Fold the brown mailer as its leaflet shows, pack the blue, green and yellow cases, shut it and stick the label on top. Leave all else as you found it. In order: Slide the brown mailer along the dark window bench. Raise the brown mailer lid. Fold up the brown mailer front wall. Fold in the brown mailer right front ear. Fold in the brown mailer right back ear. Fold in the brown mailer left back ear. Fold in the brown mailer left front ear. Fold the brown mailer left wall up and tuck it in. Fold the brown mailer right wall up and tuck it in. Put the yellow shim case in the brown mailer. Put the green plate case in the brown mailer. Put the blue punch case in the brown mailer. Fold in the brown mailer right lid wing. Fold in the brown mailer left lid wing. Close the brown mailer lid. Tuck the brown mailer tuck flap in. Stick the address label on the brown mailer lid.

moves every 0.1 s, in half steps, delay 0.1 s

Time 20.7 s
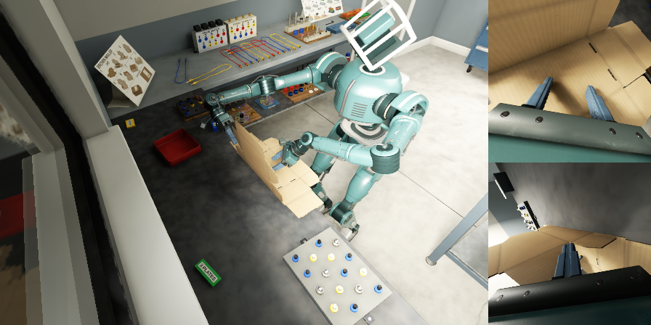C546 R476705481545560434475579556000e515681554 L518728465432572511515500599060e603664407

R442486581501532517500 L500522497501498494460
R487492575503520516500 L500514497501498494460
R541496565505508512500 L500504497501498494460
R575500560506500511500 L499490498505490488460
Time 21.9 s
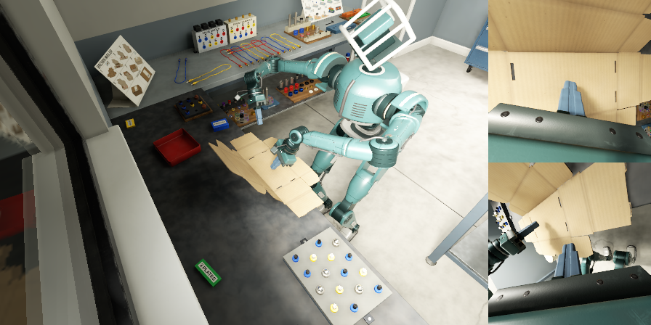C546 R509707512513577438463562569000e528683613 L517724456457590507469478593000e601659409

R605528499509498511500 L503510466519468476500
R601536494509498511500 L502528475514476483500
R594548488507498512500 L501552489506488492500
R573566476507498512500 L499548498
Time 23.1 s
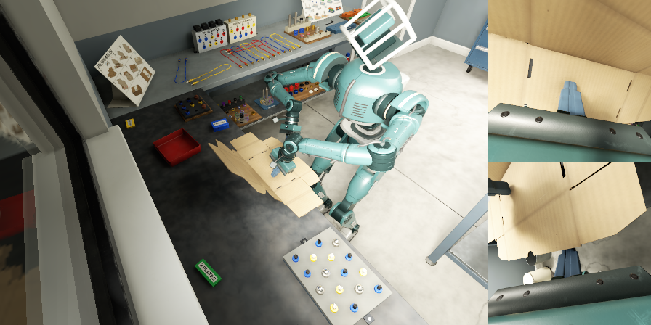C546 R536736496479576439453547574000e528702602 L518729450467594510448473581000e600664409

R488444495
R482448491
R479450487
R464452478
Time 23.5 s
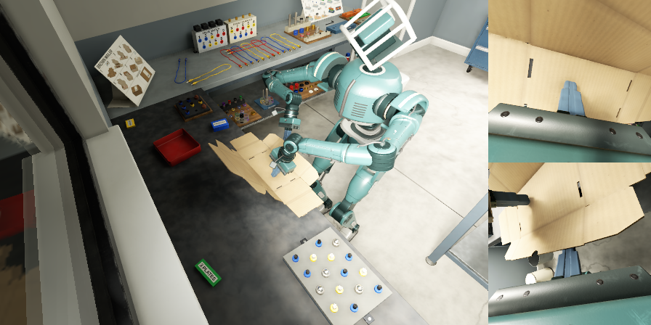C546 R534725495479576439453547575000e525697599 L518729450467594510448473581000e600664409

R448454468
R437466461
R432482458
R432504458
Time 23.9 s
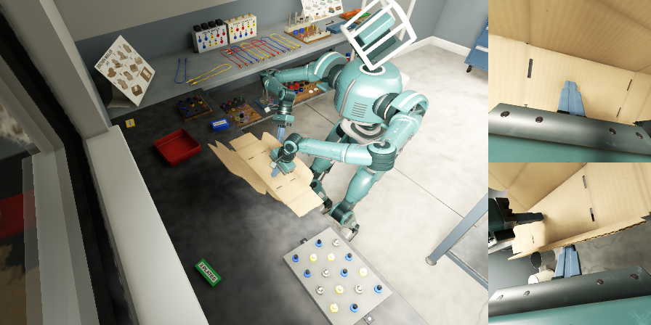C546 R525717488480576439453547574000e521694594 L518729450467594510448473581000e600664409

R432524458 L503534500499502496500
R449528469
R474518485
hold
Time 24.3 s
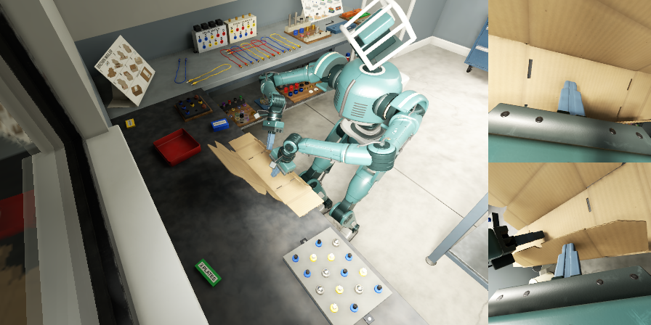C546 R514720482480576439453547574000e519695588 L518729450467594510448473581000e600664410

hold
R513490525500500487500
R532480551498498473500
R538482572498496466500
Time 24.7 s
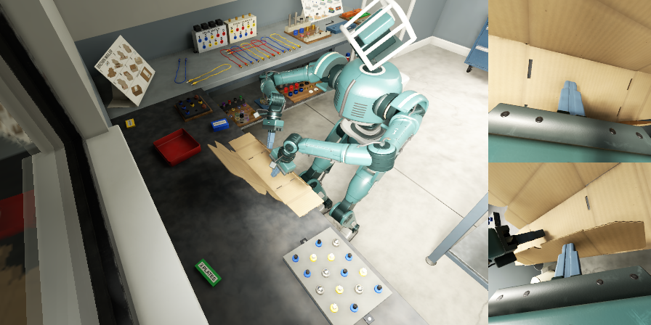C546 R516718485484577438455550574000e520694590 L518729450467594511448473581000e600664409

R535492575498494466500
R525506578499494464500
R514520577499494464500
R489532569499496464500
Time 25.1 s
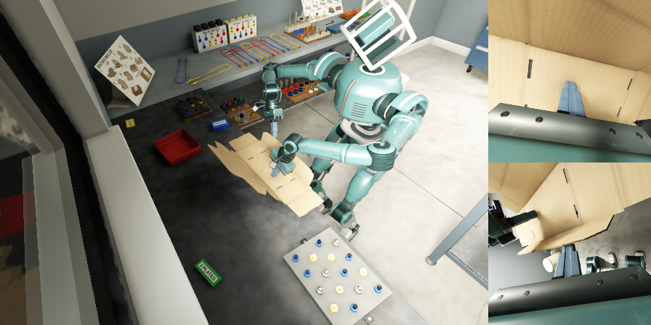C546 R523717500506577437466561571000e526690606 L518729450467594511448473581000e600664409

R465540552499496467500
R446530519501496479500
R439514486501498492500
R442492455
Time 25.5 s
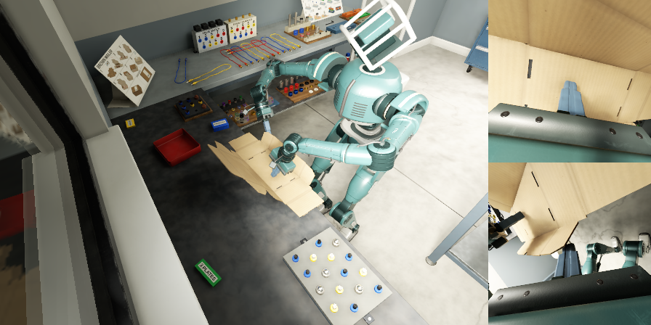C546 R515723508521574436476567570000e531689614 L518729450467594510448473581000e600664409

R456476437
R489478424
R519486419e471504436
R543502436
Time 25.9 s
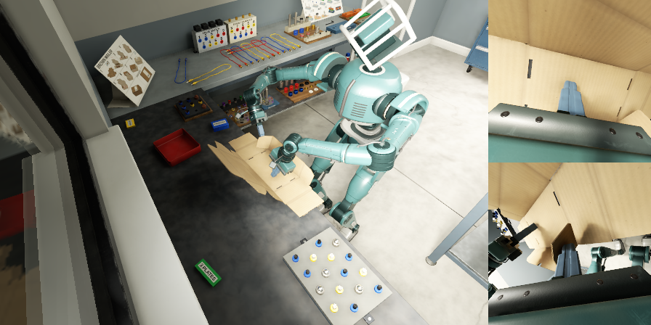C546 R510719496522574436476567570000e524693601 L518729450467594510448473581000e600664409

R544508453
R494508474
R430502487
R397500507
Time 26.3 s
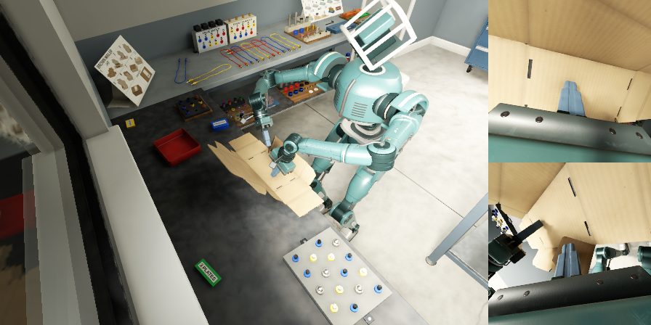C546 R513719487521574436476567570000e521694593 L518729450467594511448473581000e600664410

R397502523
R402504539
R404504547
R405506542
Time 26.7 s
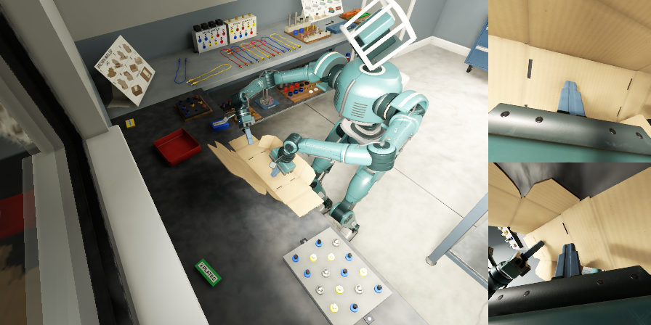C546 R492719493522574436476567570000e520693590 L518729450467594511448473581000e600664409

R404508525
R405508488
R409510458501502502500
R425512443
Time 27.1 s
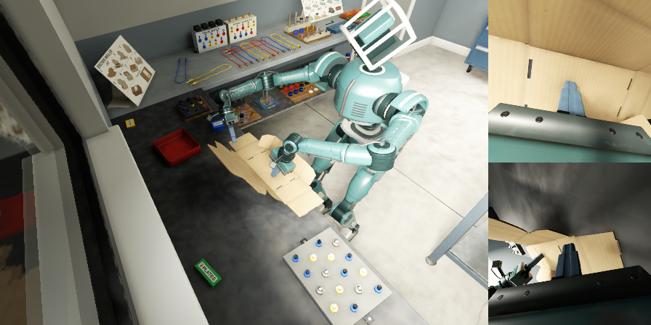C546 R473720496522573436476568570000e517691582 L518729450467594510448473581000e600664409

R439512441
R462512435
R502516423
R535518432
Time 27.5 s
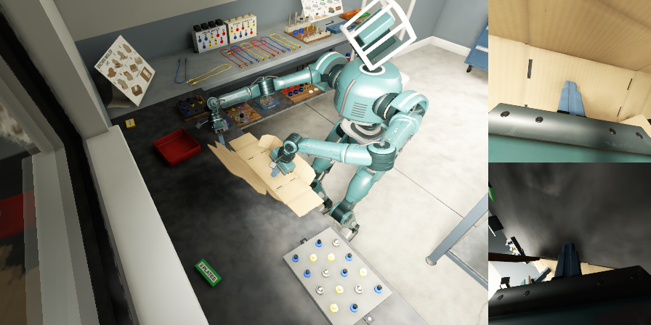C546 R463722484522574436477568570000e515686559 L518729450467594511448473581000e600664409

R552512481
R556504527
R565490538
R576484523
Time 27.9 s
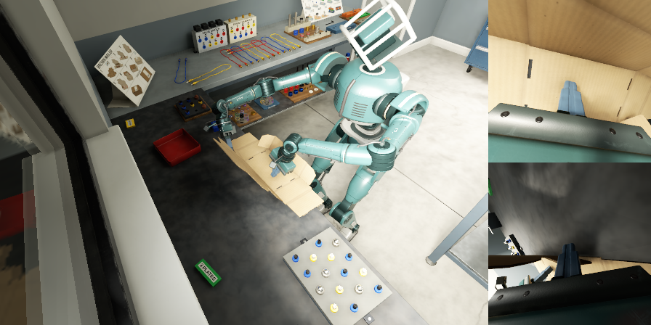C546 R473722481520574436476567570000e515690566 L518729450467594510448473581000e600664409

R576484489
R572488452
R551500432
R527508432
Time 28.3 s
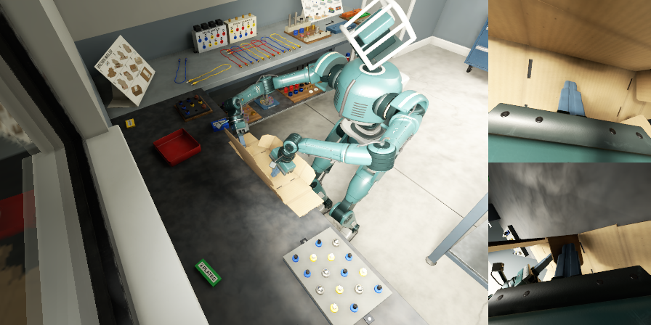C546 R488718478520574436476567571000e516692575 L518729450467594510448473581000e600664410

R505486468
R485452520499498498540
R473428558500500500540
R472424567502500499540
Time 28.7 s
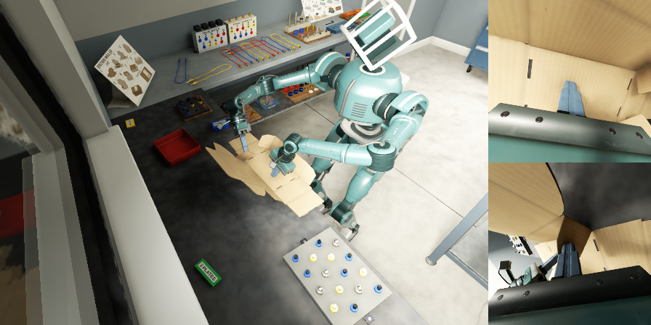C546 R488712475521574436476567570003e516691571 L518729450467594511448473581000e600664410

R481438549502506477540
R492458528505516447540
R501478507507524427540
R503484497509524423540
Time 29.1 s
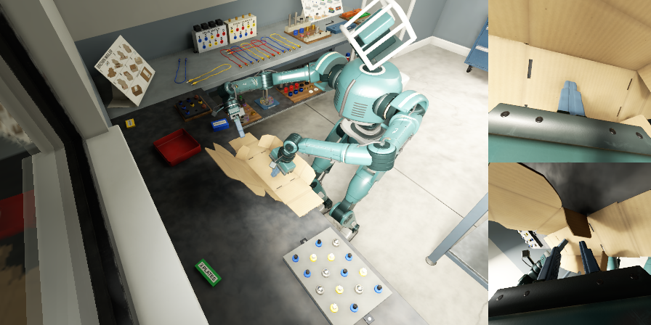C546 R486700485533569436498569573039e515685574 L518729450467594511448473581000e600664409

R505496491509524423540
R510506484509524423540
R512512480509526423540
R509512480509526423540
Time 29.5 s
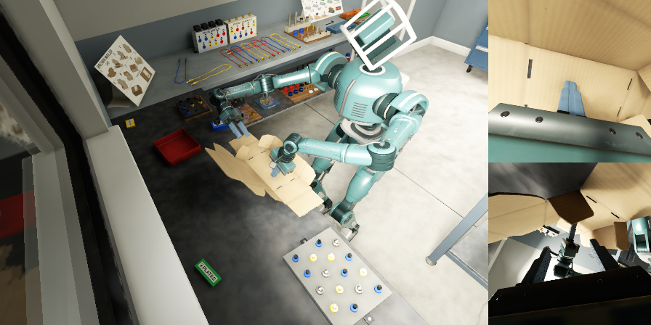C546 R488699483555548431546551572075e515687567 L518729450467594511448473581000e600664409

R506512479509524423500
R505512481509524423500
R505512481509524423500
R502512480509526426500
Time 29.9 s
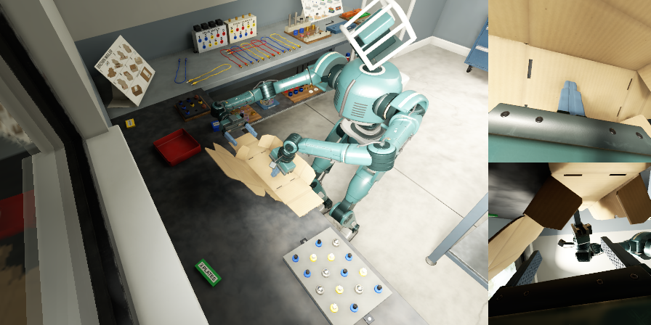C546 R490701479561520423577512563110e517695565 L518729450467594511448473581000e600664409

R500532484507518445500
R499558493502508475500
R508550504504502489500e509520514
R523514515510500487500e506510542
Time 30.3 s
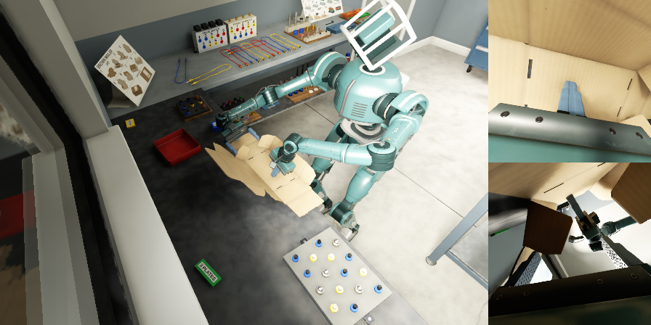C546 R491708476556504417582484555110e520704567 L518729450467594511448473581000e600664409

R536494525511500485500e507508562
R544500528510500490500
R547510529
R548516530503498500500
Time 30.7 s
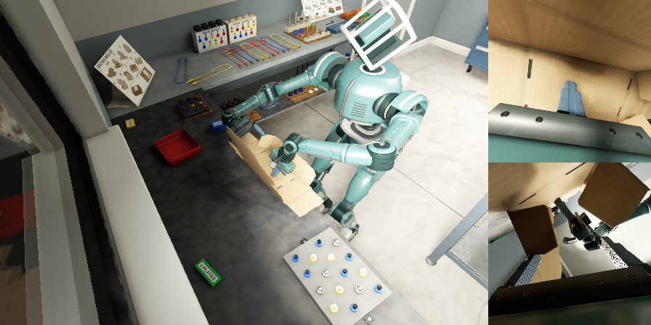C546 R499706481555503417581476553110e522706577 L518729450467594511448473581000e600664410

R539524525496498508500
R523532512490498519500
R510534502491498520500
R503528497496496514493
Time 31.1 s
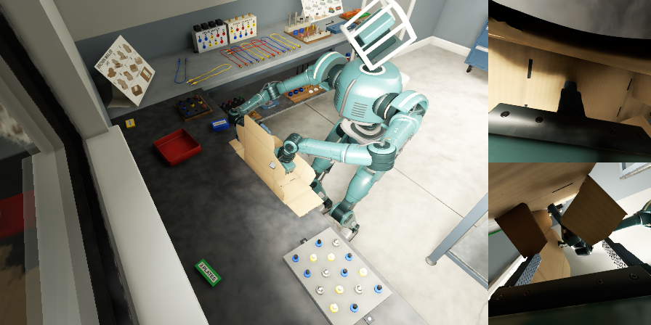C546 R505708485554502416584489554110e525709586 L518729450467594511448473581000e600664409

R499522486499496506500
R494524471501498504488
R492528462501500507500
R491530461500500510500
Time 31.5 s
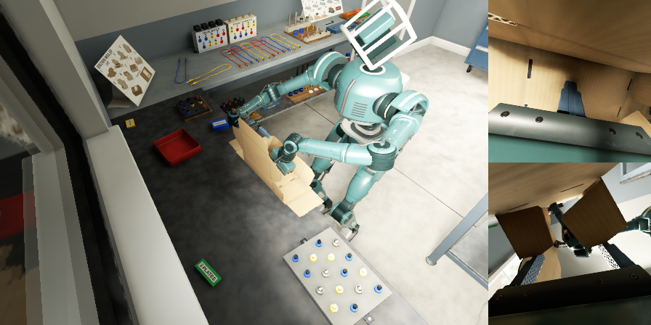C546 R504708482555502417583495555096e525710583 L518729450467594510448473581000e600664410

R491534471501500507500
hold
R496532495
hold
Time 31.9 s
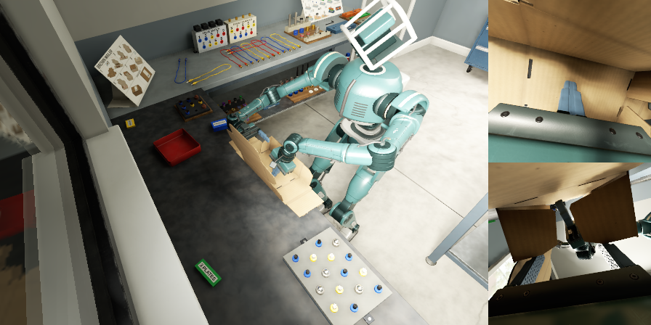C546 R504709478555501417583500555096e524710577 L518729450467594510448473581000e600664410

hold
R494532499507500502503 L515506474515490509500
L529480447533480522500
L543474413541474528500
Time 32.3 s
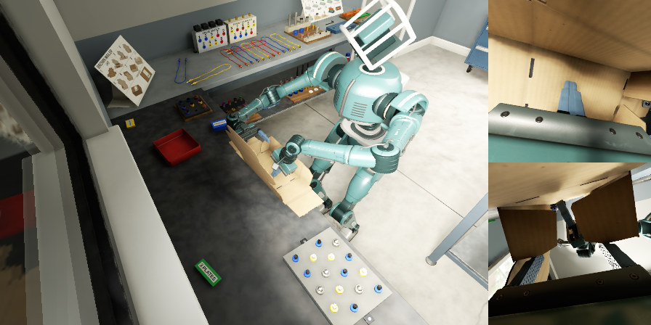C546 R503709477555501417583501555099e524710577 L519728447462591516446465577000e603664407

L536472408542474533500e635530438
L533482405542476533500
L533486405542476533500
L534488402542476533500
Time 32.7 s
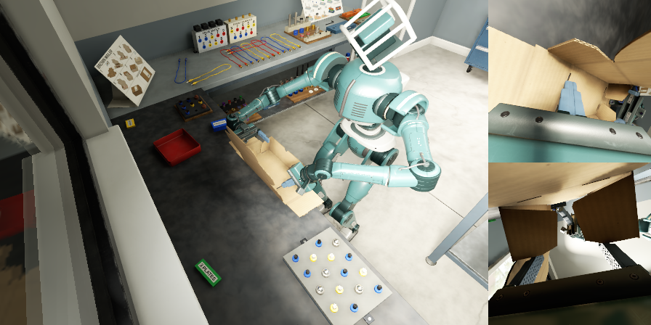C546 R503709477555501417583501555099e524710577 L528723428438572532447432550000e630671394

L525488404540476529500
L482492406524484519500
L434498422509494508500
R497530503 L405502479
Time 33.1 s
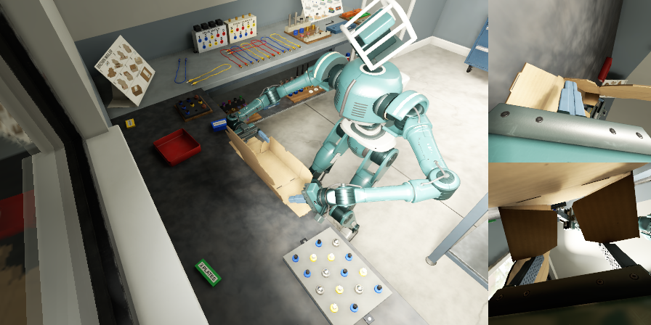C546 R503709477555502417583501555099e524710577 L529720408422552535455415527000e647681392

L416504536e421494511
L478502575e482476500
L544502585
L562504591
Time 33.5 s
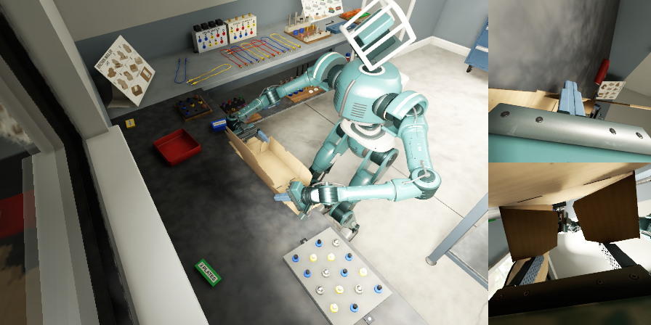C546 R503709477555501417583501555099e524710577 L519720415422552536455415526000e634681394

L538508590
L499504587
R497530503 L468502578
L445502556499500498500
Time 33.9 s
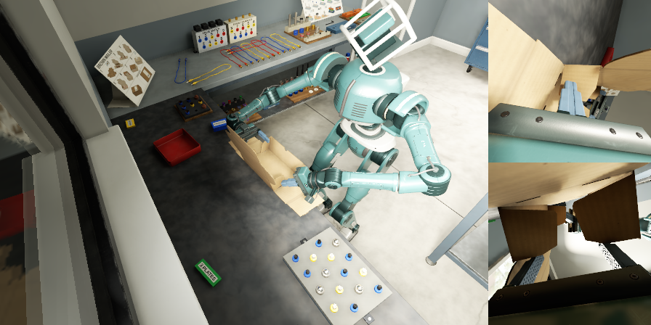C546 R503709477556502417583501556099e524710577 L525721433422552536455414526000e638675392

L437504531
L450502512
L476500502502502499500
L521500485498514494500e528524493
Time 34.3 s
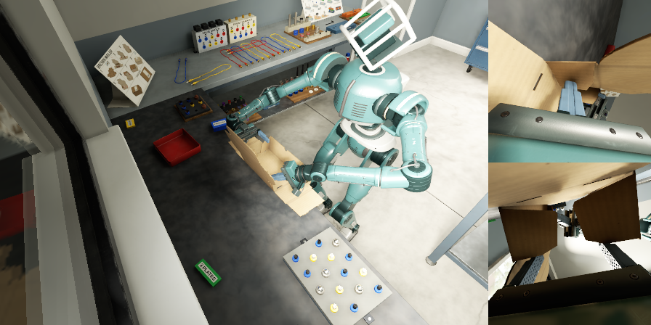C546 R503709477556502417583501556099e524710577 L515721439423552536455415527000e626673395

L562500472494526489500e558532486
L587502467493534488500
L593500468493538488500
L593502468493538485500
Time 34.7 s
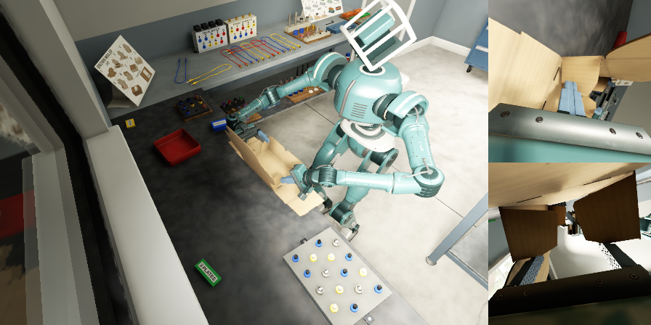C546 R503709477555502417583501555099e524711577 L528720434434559547455419538000e635678393

L591504466493536485500
L591504466493536485500
L594506469493536485500
L601504497494524489500
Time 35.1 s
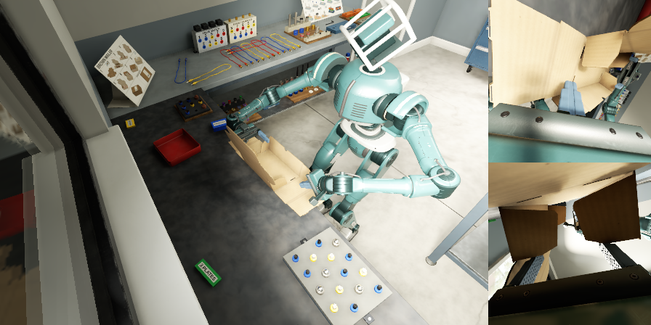C546 R503709477555502417583501555099e524711577 L547720427453567558460426553000e646678392

L603504531e586484504
L564504569
L506502586
L443504550
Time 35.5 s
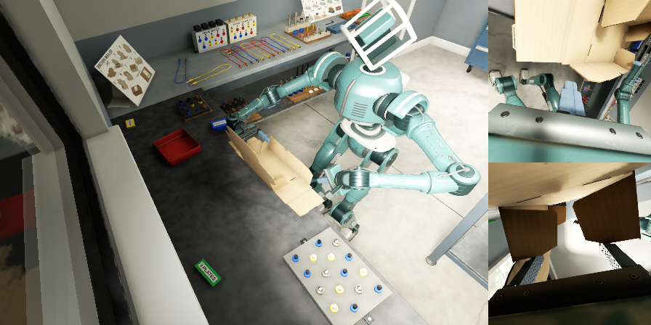C546 R503709477555502417583501555099e524710577 L563721436459569559461428558000e659676392

L403502492
L392502475
L400502494e405500508
L419502528500500500500
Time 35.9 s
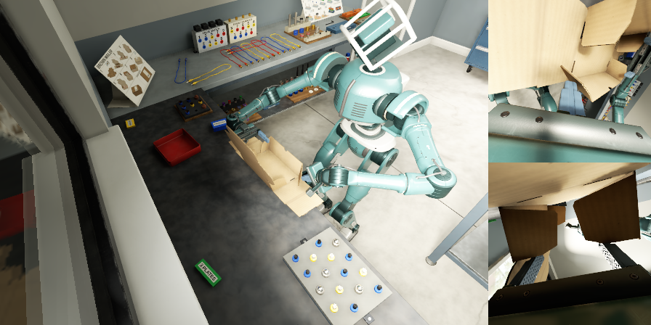C546 R503709477555502417583501555099e524710577 L545721437460569560461428558000e643678392

L437500552
L467502566
L491500564
L509494511495492507500
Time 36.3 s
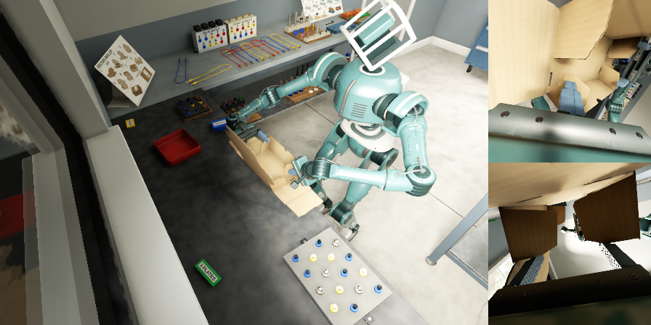C546 R503709477555502417583501555099e524711577 L535721448460570560461428558000e629678395

L518488446490482513500
L544488418488478517500
L569494430488478517500
L587502454486478517500e634484496
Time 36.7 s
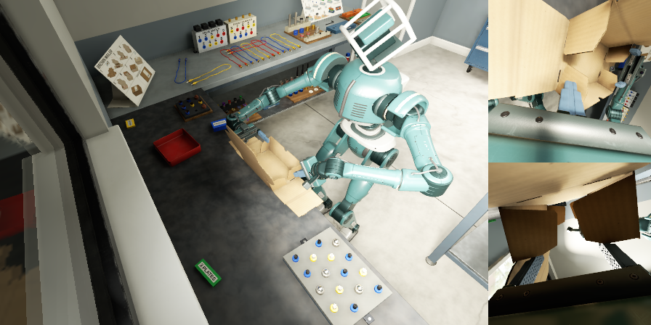C546 R503709477555502417583501555099e524710577 L542718439447569550461428558000e639676392

L594512472486478517500
L576530492488478517500
L553556505490480513500
L531550513493486511500
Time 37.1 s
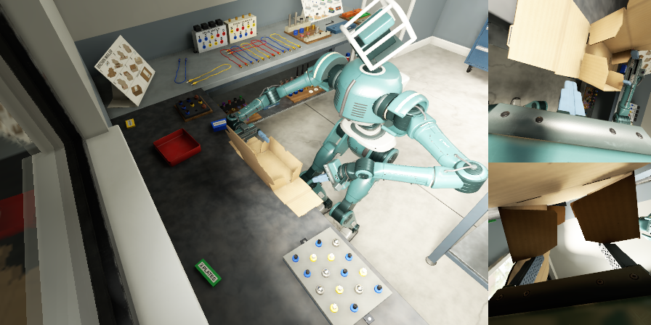C546 R503709477555502417583501555099e524710577 L560722435432565533461429558000e665674393

L512526508
hold
hold
hold
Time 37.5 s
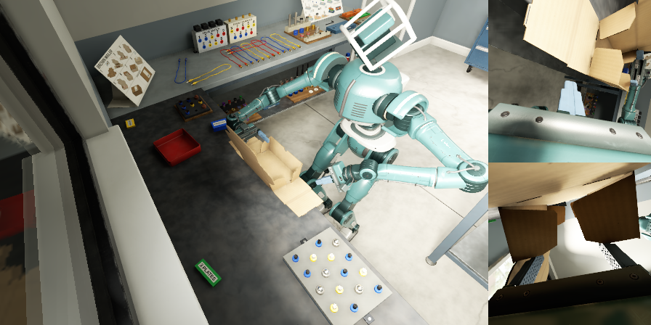C546 R503709477555502417583501555099e524710577 L563727436428563529461429558000e670676395

hold
hold
L496502498
hold
L496502498
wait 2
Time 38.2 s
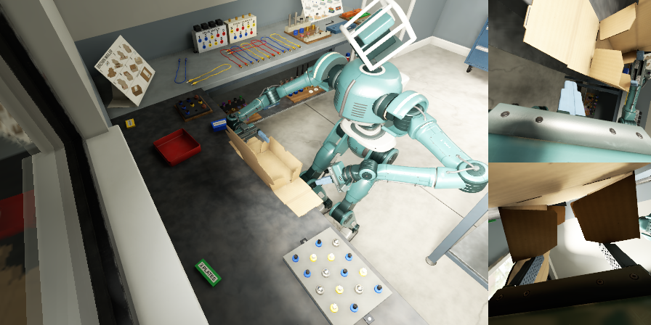C546 R503709477555502417583501555099e524710577 L562727436428563529461429558000e670676395

L489530496495492507500
L481560492492486512500
L479574494491484515500e487558503
L466552487490482516500
